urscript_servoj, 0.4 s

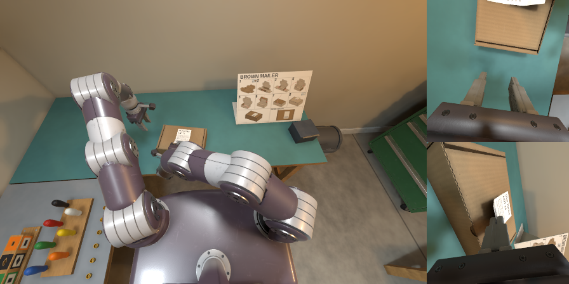R joints -62 56 45 55 85 -54 64, 448 161 863, 85 -11 -52, 51 -9 86, 1. L joints 19 63 -7 82 7 43 56, 537 337 917, 1 -8 -100, -98 17 -3, 44. Torso joints 766. Base. Head -2 60. Camera 10 1 1625, 50 -2 -86, -3 -100 0
servoj([-1.0862, 0.9757, 0.7915, 0.9603, 1.4864, -0.9384, 1.1140]) # right
rq_move(252) # right
servoj([0.3361, 1.1071, -0.1276, 1.4312, 0.1214, 0.7463, 0.9709]) # left
rq_move(136) # left
set_torso([0.766])
set_base([0.000, 0.000, 0.0000])
set_head([-0.0281, 1.0409])

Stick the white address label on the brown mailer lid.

servoj([-1.0933, 0.9998, 0.7920, 0.9442, 1.4810, -0.9498, 1.1274]) # right
rq_move(222) # right
set_base([0.000, 0.000, -0.0001])
set_head([-0.0286, 1.0382])
